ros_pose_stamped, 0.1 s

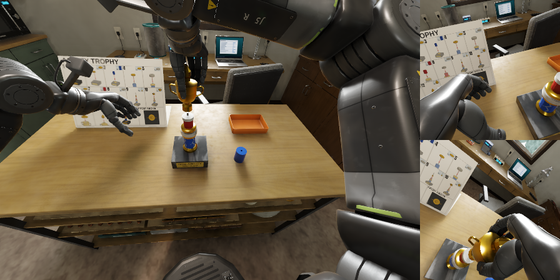R 523 -90 293, -1 0 -100, 93 -37 0, 48, tips 15 15 125, 21 78 126, 3 78 126, -12 71 121, -27 73 110. L 553 78 185, -8 -47 -88, -98 17 0, 75, tips 15 -2 124, 21 -92 125, 4 -92 125, -12 -92 121, -28 -94 108. Base. Camera 156 -27 469, 65 -26 -71, -32 -95 5
right_pose: {position: {x: 0.5229, y: -0.0897, z: 0.2930}, orientation: {x: -0.828, y: -0.560, z: 0.003, w: 0.001}}
right_gripper: {position: 0.0483}
right_thumb: {thumb_x: 0.0153, thumb_y: 0.0146, thumb_z: 0.1245}
right_index: {index_x: 0.0210, index_y: 0.0778, index_z: 0.1255}
right_middle: {middle_x: 0.0034, middle_y: 0.0779, middle_z: 0.1259}
right_ring: {ring_x: -0.0123, ring_y: 0.0708, ring_z: 0.1214}
right_little: {little_x: -0.0274, little_y: 0.0727, little_z: 0.1095}
left_pose: {position: {x: 0.5535, y: 0.0780, z: 0.1845}, orientation: {x: 0.623, y: -0.743, z: 0.158, w: 0.186}}
left_gripper: {position: 0.0754}
left_thumb: {thumb_x: 0.0148, thumb_y: -0.0017, thumb_z: 0.1241}
left_index: {index_x: 0.0209, index_y: -0.0920, index_z: 0.1253}
left_middle: {middle_x: 0.0036, middle_y: -0.0923, middle_z: 0.1251}
left_ring: {ring_x: -0.0122, ring_y: -0.0921, ring_z: 0.1215}
left_little: {little_x: -0.0277, little_y: -0.0939, little_z: 0.1075}
base: {forward: 0.0000, left: 0.0000, turn_left: 0.000}

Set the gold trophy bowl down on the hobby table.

right_pose: {position: {x: 0.5275, y: -0.0962, z: 0.2936}, orientation: {x: -0.827, y: -0.562, z: 0.003, w: 0.001}}
right_gripper: {position: 0.0335}
right_thumb: {thumb_x: 0.0160, thumb_y: 0.0331, thumb_z: 0.1216}
right_index: {index_x: 0.0204, index_y: 0.0661, index_z: 0.1240}
right_middle: {middle_x: 0.0038, middle_y: 0.0704, middle_z: 0.1243}
right_ring: {ring_x: -0.0124, ring_y: 0.0707, ring_z: 0.1214}
right_little: {little_x: -0.0274, little_y: 0.0725, little_z: 0.1095}
left_pose: {position: {x: 0.5534, y: 0.0782, z: 0.1845}, orientation: {x: 0.623, y: -0.743, z: 0.158, w: 0.185}}
left_gripper: {position: 0.0757}
left_thumb: {thumb_x: 0.0149, thumb_y: -0.0011, thumb_z: 0.1240}
left_index: {index_x: 0.0210, index_y: -0.0931, index_z: 0.1252}
left_middle: {middle_x: 0.0036, middle_y: -0.0933, middle_z: 0.1251}
left_ring: {ring_x: -0.0121, ring_y: -0.0932, ring_z: 0.1215}
left_little: {little_x: -0.0276, little_y: -0.0949, little_z: 0.1071}
